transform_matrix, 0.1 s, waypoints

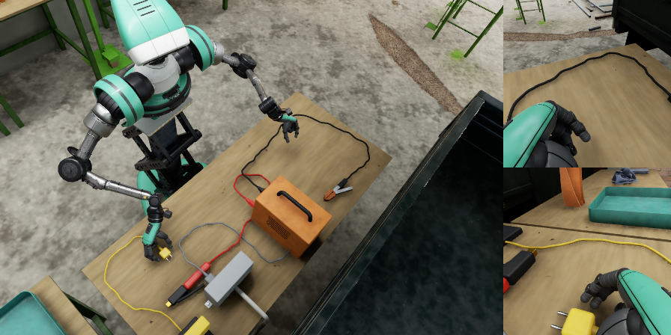R 440 -446 873, 61 -3 -79, -7 -100 -1, 55, tips 15 12 125, 24 81 125, 6 82 125, -10 41 66, -22 39 60. L 538 303 988, 52 -24 -82, -17 -97 18, 27, tips 15 -18 124, 15 -76 125, 6 -43 74, -10 -40 66, -22 -39 59. Base. Camera 887 -654 2281, -26 46 -85, 78 61 10
right matrix: 0.788 -0.065 0.613 0.440 -0.060 -0.998 -0.029 -0.446 0.613 -0.014 -0.790 0.873; gripper: 0.055; thumb: 0.015 0.012 0.125; index: 0.024 0.081 0.125; middle: 0.006 0.082 0.125; ring: -0.010 0.041 0.066; little: -0.022 0.039 0.060
left matrix: 0.836 -0.170 0.521 0.538 -0.047 -0.969 -0.241 0.303 0.546 0.177 -0.819 0.988; gripper: 0.027; thumb: 0.015 -0.018 0.124; index: 0.015 -0.076 0.125; middle: 0.006 -0.043 0.074; ring: -0.010 -0.040 0.066; little: -0.022 -0.039 0.059
base: 0.000 0.000 0.000

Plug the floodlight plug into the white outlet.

right matrix: 0.787 -0.065 0.613 0.440 -0.060 -0.998 -0.030 -0.446 0.614 -0.013 -0.789 0.868; thumb: 0.014 0.011 0.124; index: 0.024 0.082 0.125; little: -0.021 0.039 0.060
left matrix: 0.836 -0.170 0.522 0.538 -0.047 -0.969 -0.241 0.304 0.547 0.177 -0.818 0.987; gripper: 0.028; thumb: 0.014 -0.017 0.124; index: 0.015 -0.076 0.126; middle: 0.006 -0.044 0.073; ring: -0.010 -0.040 0.065; little: -0.021 -0.039 0.059
